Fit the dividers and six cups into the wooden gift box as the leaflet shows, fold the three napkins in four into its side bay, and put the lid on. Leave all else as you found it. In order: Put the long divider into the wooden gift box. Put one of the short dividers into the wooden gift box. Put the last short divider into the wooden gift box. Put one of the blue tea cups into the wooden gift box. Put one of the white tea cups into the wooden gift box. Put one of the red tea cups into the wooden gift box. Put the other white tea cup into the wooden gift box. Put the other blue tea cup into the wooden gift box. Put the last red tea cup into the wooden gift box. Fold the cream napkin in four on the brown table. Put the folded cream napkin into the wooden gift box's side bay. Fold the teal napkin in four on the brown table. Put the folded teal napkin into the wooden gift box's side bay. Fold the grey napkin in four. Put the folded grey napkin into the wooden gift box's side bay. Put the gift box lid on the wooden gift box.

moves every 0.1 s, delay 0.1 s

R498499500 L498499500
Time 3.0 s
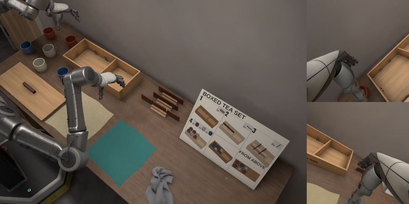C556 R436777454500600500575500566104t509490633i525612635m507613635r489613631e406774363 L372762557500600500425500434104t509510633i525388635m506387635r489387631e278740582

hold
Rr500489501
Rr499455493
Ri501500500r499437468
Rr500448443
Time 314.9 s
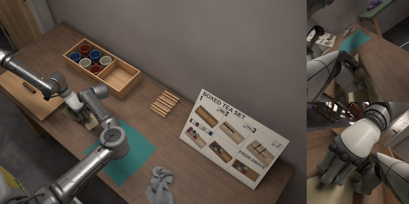C556 R401820458499600501420499560036t515528633i524580635m507580635r489579631e452747366 L390820442501600499420502560041t514475634i524418635m506416635r489418631e300719464

Ri501499500 Lt498510500
Rt499498501r500498500 Lt499508500i500497500
Rr500498500 Lt499506500
Rt499497501
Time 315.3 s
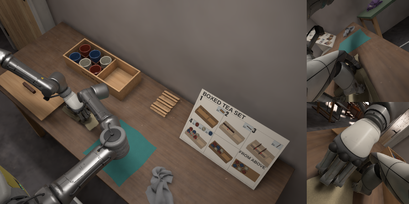C556 R401820458499600501420499560035t515528633i525579635m507578635r489575631e452747366 L390820442501600499420501560055t513486634i525415635m507415635r489413631e300719464

Ri500501500r499500500 Lt500497500i500501500r500503500
Rt499494501i500502501m500503501r500505500 Lt501490500i500504500m500502500r500506500
Rt498491501i500504501m500505501r500509500 Lt501485499i500507500m500503500
Rt498491500i500504500m500506500r500509500 Lt501484498i499508499m500504499r500504500
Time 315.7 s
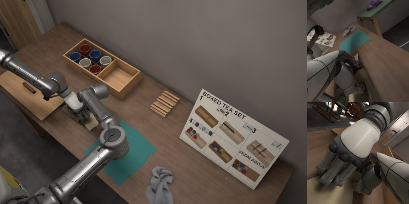C556 R401820458499600501420499560040t514525634i525581636m507580636r489579631e452746366 L390820442501600499420501560045t514479634i525418635m506416635r489418631e300719464

Rt499491500 Lt500490498i499507499m500505499r500504500
Rt499493500i500503500r500502500 Lt500497500m500504500r500506500
Rt499494500 Lt499502501
Lt499503501i501501501m500502501r500504500
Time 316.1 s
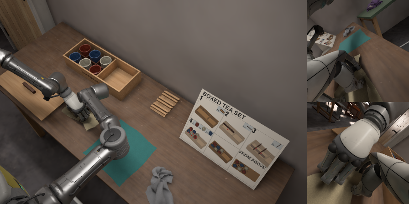C556 R401820458499600501420499560051t513517634i525584635m507584635r488584631e452746366 L390821442501600499420501560031t515470633i524424634m506421635r489425631e300719464

Rt500501500i499500500r500498500 Li501500501m500501501r500501500
Rt501508500i500497500m500499500r500495500 Lt499506501i501497501m500499501r500497500
Rt501513499i500493499m500497500 Lt499508500i500494500m500497500r500493500
Rt501516498i500492499m500496499 Lt499508500i500494500m500496500r500492500
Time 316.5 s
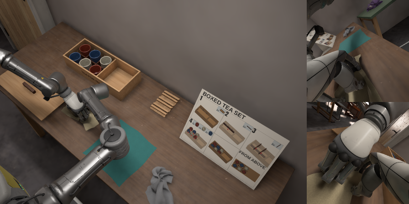C556 R401820458499600501420499560044t514522634i525582635m507583635r489580631e452746366 L390820442501600499420502560037t514475634i525422635m507421635r489422631e300719464

Rt501513498i500493499m500495499r500497500 Lt499506500i500494500m500496500
Rt500505500r500496500 Lt499505500
R500500498t499500500i500498500m500498500r500497500 Lt500502501i500499501m500500501r500501500
Rt498494501i500501501m500500501r500501500 Lt500499500i500499500m500499500
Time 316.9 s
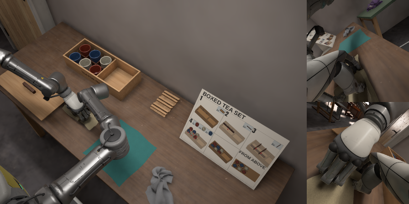C556 R401821458499600501420499560028t516533632i525576634m507578634r489576631e452747366 L390820442501600499420501560046t513481634i525418635m507418635r489417631e300719464

Rt498490501i500504501m500502501r500504500 Lt501492500i500503500m500501500r500505500
Rt498490502i500505501r500504500 Lt501486498i500506499m500503499r500505500
Rt498491501 Lt501485497i500507499m500504499
Rt499492501i500504500r500501500 Lt500490498i500506499m500504499r500503500
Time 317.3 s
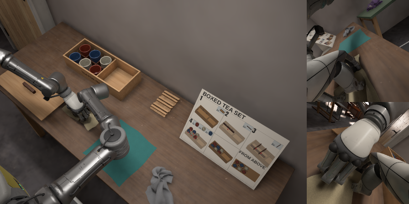C556 R401820458499600501420499560039t514524634i525580635m507580635r489580631e452747365 L390821442501600499420501560030t516469632i525423635m507421634r489423631e300719464

Rt499495501i501500500m500499500r500499500 Lt499496500m500503500r500503500
Lt499501501r500503500
Rt500504500i500498500r500497500 Lt499503501i500500501r500503500
Rt501510498i499495499m500498499r500495500 Lt499503501m500501501r500503500
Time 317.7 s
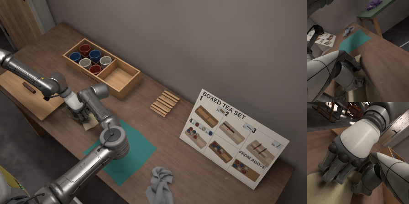C556 R401820458499600501420499560041t514522634i525580635m507579635r489579631e452746366 L390821442501600499420501560026t516467633i525426634m507424634r489426631e300719464

Rt501515497i499492499m500497499 Lt499503501
Rt501512498i499494499r500497500 Lr500502500
Rt500504500i500498500r500498500 Lm500501500r500502500
Rt499498501m500498501r500497500 Lt499502500
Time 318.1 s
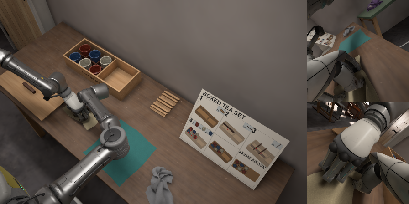C556 R401821458499600501420499560024t516535632i524573634m507576634r489574631e452747366 L390820442501600499420502560028t515469633i525426635m507424635r489429631e300719464

Rt499496501r500497500
Rt499497501r500497500
Rt499497501
hold
Rt499497501 Lt500496500i500502500m500502500
Rt499496501r500502500 Lt500491498i500504499m500503499
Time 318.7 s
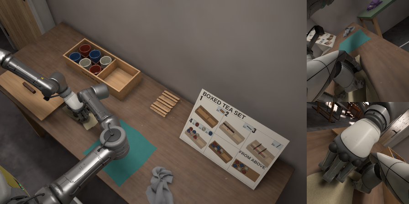C556 R401820458499600501420499560025t516533633i524574635m507575635r489571631e452747366 L390820442501600499420502560029t515471633i525426635m506425635r489430631e300719464

Rt499494501i500501501r500504500 Lt501488497i499507499m500504499
Rt499496501i500502501r500503500 Lt500490497m500504499r500501500
Rr500501500 Lt500494499
Rt500504500i500498500m500499500r500496500 L500500499500500500500t499496499i500503499m500503500r500502500
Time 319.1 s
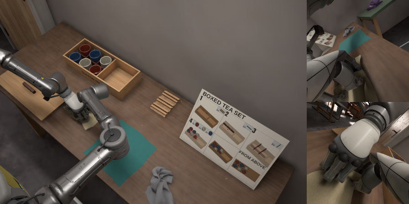C556 R401820458499600501420499560028t515531634i524574635m507575635r489574631e452746366 L390821442501600499420501560012t517459631i524432634m506429634r489431631e300719464

Rt501510498i500495499m500497500 Lt499497499i500503499r500502500
Rt501513497i500493498m500496499 Lt499497500i500503500m500503500r500502500
Rt501511497i500493498m500496499r500498500 L500500498500500499500t499497500
R500500498501500501500t500507498m500497499r500498500 Lt499497500i500503500m500502500r500502500
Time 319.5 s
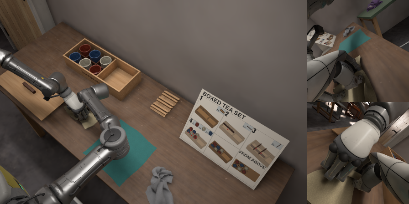C556 R401821458499600501420499560011t517542631i524568634m507571634r489570631e452747365 L390821442502600498420502560007t518457631i524435634m506432634r489433631e299719465

Rt499504499i500497500m500497500r500498500 Lt499496499i500504499m500503500r500503500
Rt499503499r500498500 L500500499t499496499
Rt499502500i500497500m500498500r500498500 Lt499496499m500502500r500502500
Rt499503500m500498500r500497500 Lt499496499i500503500m500502500r500502500
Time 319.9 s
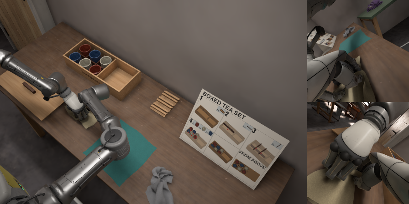C556 R401821458498600501420498560005t518545631i525566634m507568634r489567631e453747365 L390821442502600498420502560003t518455631i524437634m506434634r489436631e299720465

Rt499503500i499496500m500498500 Lt499496499
Rt499504499i499496499m500498500r500498500 L500500498500500499500t499495498i500504499r500502500
R501500499501500501500t499504499i499495499m500497500r500498500 L500500499499500499500t500495498i499504499m500503499
Rt500505499r500498500 Lt500494498r500502500
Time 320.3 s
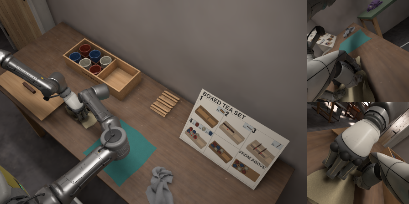C556 R401821458498600502420498559003t518546631i524564634m506566634r489564631e453747365 L390821442503600498420503560002t518455631i525437634m506435634r489438631e298720465

Rt499505499i500496499r500498500 Lt500495498
R500500498501500501500t500505498i500495498m500498499r500498500 L500500499500500499500t500495499i500504499
Rt500506498m500497499r500498500 Lt500494499
R500500499501500501500t500505498 L500500499499500499500t500494498
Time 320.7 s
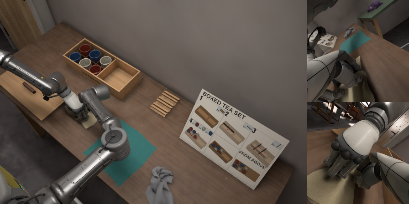C556 R402821458497600503420496559001t518547632i524564634m507564634r489562631e454748364 L390821442503600497420505560002t518455632i524438634m506436634r489439632e298721465

Rt500505498i499495499 Lt500494498i499505499m500503500r500501500
Rt500506498 Lt500494498
Rt500506498 L500500498t500494498
Rt500506498 Lt500493498i499506498m500503499r500502500
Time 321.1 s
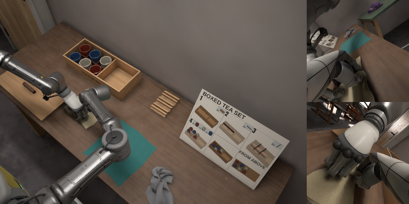C556 R402821458496600503420495559001t518547632i524563635m507564634r489561631e454748364 L390820442504600496420506560001t518455632i524438635m506438635r489440632e297722465

Rt500506498 Lt500492497
Rt500506498 Lt500492497
Rt500506498 Lt500492497
Rt500506498r500499500 Lt500492497
Rt500506498 Lt500492497
R500499498t500506498 L500499499t500492497
R500497498t500506497i500494498 L500497499t500492497
R500494499t500506497 L500494498t500492497
R500492499t500506498 L501492498t500492497
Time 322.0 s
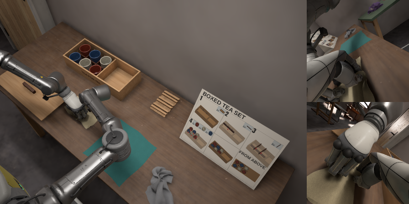C556 R402820458496600503420495559000t518547632i525563634m507564634r489560631e454748364 L389820442504600496420506560000t518455632i524438635m506438634r489441632e296721465

R499490498t500506498 L501490498t500492497e501494499
R499488498t500506498 L500488498t500492497
R500486498t500506498 L500487498t500492497
R500485499t500506498 L500486499t500493497
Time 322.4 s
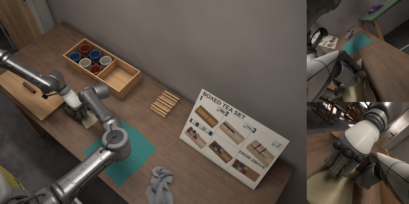C556 R401816458496600503420495559000t518547632i525562634m507564634r489560631e455745363 L390816442504600496420506560000t518455632i524438635m506438634r489441632e296718464

R500483499t500506498 L500484499t500493497
R500482498t500506498 L500482499t500493497
R500480498t500506498e499489502 L500480498t500492497
R500479499t500506498e500488501 L500479498t500492497
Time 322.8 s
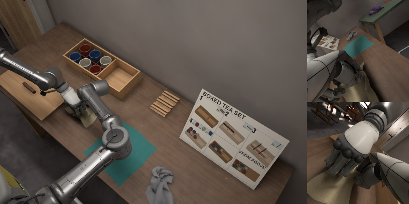C556 R402808458496600503420495559000t518547632i525563634m507564634r489560631e456740363 L390808442504600496420506560000t518455632i524438634m506439634r489441632e293715463

R500484499t500506498 L500484498t500492497
Rt500507498 Lt500492497
Rt500507497m500497499 Lt500492497
Rt500507497 L500499499t500493497
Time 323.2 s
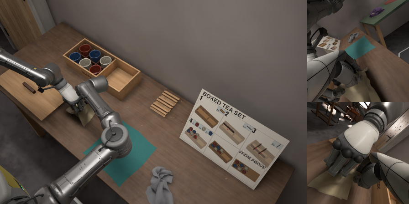C556 R401804458496600503420495559000t518547632i525563634m507564634r489560631e456738363 L389804442504600496420506560000t518455632i524438634m506439634r489441632e292714463

R500499498t500507497 Lt500493497
Rt500507497 L500499498t500492497
Rt500507497 Lt500492497
Rt500507497 Lt500492498
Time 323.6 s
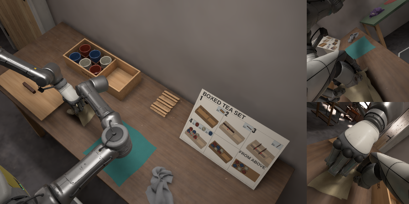C556 R401804458496600503420495559000t518547632i525563634m507563634r489560631e456738363 L389804442504600496420506560000t518455632i524439634m506439634r489441632e292714463

R500495499t500507498 L500495499t500492497
R500490499t500507498 L501490500t500492497e502495499
R501483500t500507498 L501484500t500492497
R502478500500501500500t500507497r500499500 L502479500501500501500t500492497
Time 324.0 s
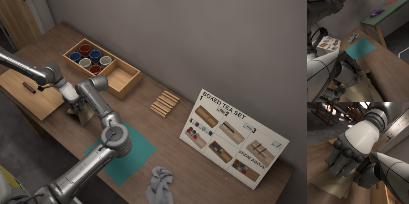C556 R402800459496600503420495559000t518547632i525563634m507563634r489560631e456736363 L390800442504600496420506560000t518454632i524438635m506439634r489441632e291711462

R502475501t500507497 L502475501t500492497
R501474501499500499500t500507497 L502474501t500492497
R501473502t500507497e494484504 L502473501500501501500t500492497
R502472502t500507497e495483502 L503473502501501501500t500492497
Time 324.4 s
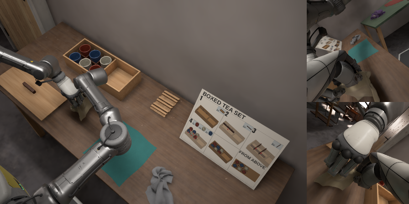C556 R402789460497600503420496560000t518547632i525563634m507563634r489559631e455730363 L391789444503600497420504560000t518454632i524438635m506439634r489441632e289707461

R503473501500501499500t500507497e496487502 L503473502t500492497
R502473500t500507497 L503473501t500492497
R501472501t500507497 L502472501500501501500t500492497
R502472501499501500500t500507497 L502473502t500492497e503491497
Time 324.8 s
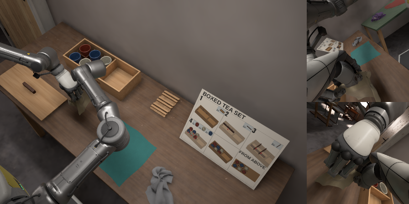C556 R403777461498600503420497561000t518547632i525563634m507563634r489559631e454724363 L392777445502600498421503561000t518454632i524438635m506439634r489441632e288704459

R502475501t500507498 L502475501t500492497
R502476501t500507498 L502477500501500501500t500492497
R501481501500500499500t500507498 L502481500t500492497
R501486500t500507497 L502486500t500492497
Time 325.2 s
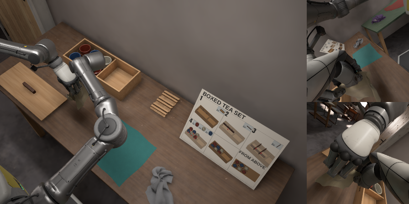C556 R404767462499600502421498561000t518547632i525563634m507563634r489559631e452719364 L393767446502600498421502561000t518454632i524438635m506439634r489441632e288700458

R500493499t500507497 L501492499t500492497
Rt500507497 Lt500492497
R500499498t500507497 Lt500492497
Rt500507497 Lt500492497
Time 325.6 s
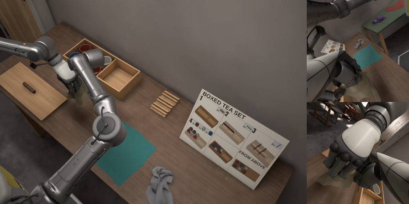C556 R404766462499600502421498561000t518547632i525563634m507563634r489559631e452718364 L393766446501600498421502561000t518454632i524438635m506439634r489441632e289699458

Rt500507497 Lt500492497
Rt500507497 Lt500492497 B502500500
Rt500507497 Lt500492497 B508500501
Rt500507498 Lt500492497 B518500502
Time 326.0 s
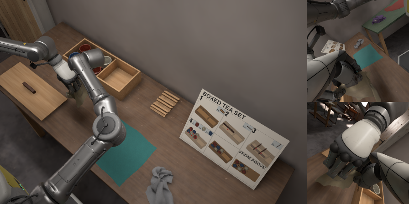C556 R405766463499600502421498561000t518547632i525562634m507563634r489559631e452718365 L393766447502600499421502561000t518454632i524438635m506439634r489441632e289699459

Rt500507498 Lt500492497 B528501504
Rt500507498 Lt500492497 B536501505
Rt500507497 Lt500492497 B541501505
Rt500507497 Lt500492497 B544501505
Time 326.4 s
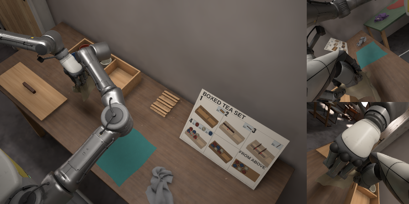C556 R413767476499600501420498560000t518547632i525563634m507563634r489559631e461719378 L401767460501600498420502560000t518454632i524438635m506439634r489441632e297700470

Rt500507497 Lt500492497 B545501506
Rt500507497 Lt500492497 B543500506
Rt500507497 Lt500492497 B538500505
Rt500507497 Lt500492497 B530501504
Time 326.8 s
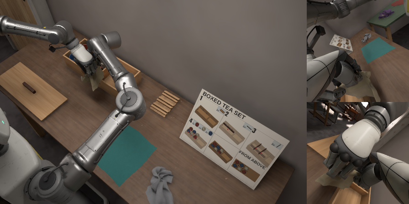C556 R423767493498600501419498559000t518547632i525563634m507563634r489559631e472718394 L411766476501600498419502559000t518454632i524438635m506439634r489441632e306699483

Rt500507497 L499498497t500492497 B521501502
Rt500507497 Lt500492497 B511500501
Rt500507498 Lt500492497
Rt500507498 Lt500492497
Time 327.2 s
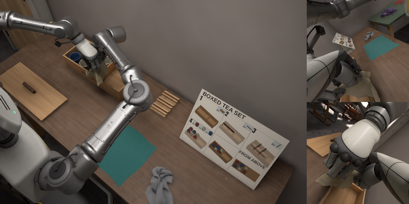C556 R424766496499600501419498558000t518546632i525562634m507563634r489559631e475718399 L413766480501600498419502558000t518454632i524438635m506439634r489441632e308699487

Rt500507498 Lt500492497
Rt500507497 Lt500492497
Rt500507497 Lt500492497
Rt500507497 Lt500492497
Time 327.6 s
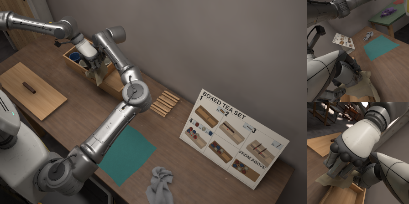C556 R424766496499600501419498558000t518547632i525563634m507563634r489559631e475718400 L413766480501600498419502558000t518454632i524438635m506439634r489441632e309700487

Rt500507497 Lt500492497
Rt500507497 Lt500492497
Rt500507497 Lt500492497
Rt500507497 Lt500492497
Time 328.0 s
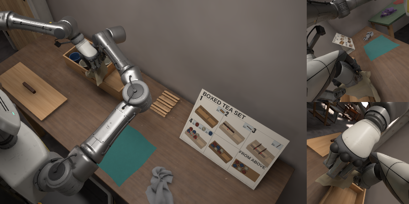C556 R424766496499600502419498558000t518547632i525563634m507563634r489559631e475718400 L413766480502600499419502558000t518454632i524438635m506439634r489441632e309699487

Rt500507497 L501499499t500492497
R505499499t500507498 L505500499t500492497
R510500499t500507498 L509500500t500492497
R517501501500501500500t500507498 L516500501500501500500t500492497
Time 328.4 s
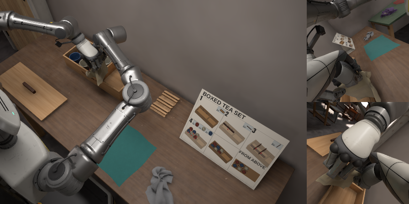C556 R427767496499600501419498558000t518547632i525563634m507563634r489559631e475719399 L416766480501600498419502559000t518454632i524438635m506439634r489441632e311700488

R522501502t500507497 L521501503t500492497
R525501503500501500500t500507497 L525502503501501500500t500492497
R527502503500501500500t500507497 L526502503501501500500t500492497
R528502503t500507497 L526502503t500492497e530506503
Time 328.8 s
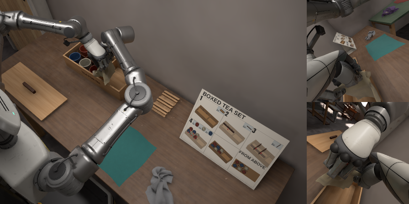C556 R437767498498600501420498560000t518547632i525563634m507563634r489559631e477722399 L425767482501600499420502560000t518454632i524438635m506439634r489441632e321702489

R527501502500501499500t500507497 L526502504500501499500t500492497e530506502
R525501502t500507497 L525501503t500492497
R523501502500501500500t500507497 L522501503501501500500t500492497
R517501501500501500500t500507497 L517501502t500492497
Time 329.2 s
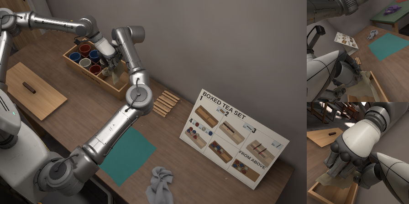C556 R448768500498600501421498561000t518547632i525563634m507563634r489559631e477724399 L436769484501600498421502561000t518454632i524438635m506439634r489441632e332704490

R512500500t500507497 L512500501t500492497
R506499499t500507498 L505499499t500492497
Rt500507498 Lt500492497
Rt500507498 Lt500492497
